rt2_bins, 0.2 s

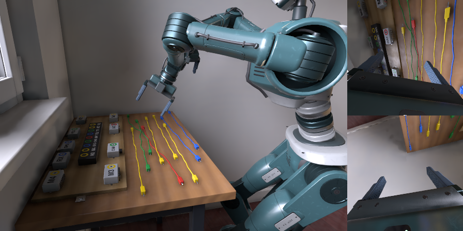R 456 -300 1016, 26 -51 -82, 89 46 0, 110. L 536 -45 900, 51 11 -85, -85 -7 -52, 110. Base. Camera 210 839 1155, 24 -92 -30, -97 -25 0

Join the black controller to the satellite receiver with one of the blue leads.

0 128 128 116 128 128 128 0 128 128 116 128 128 128 0 128 128 128
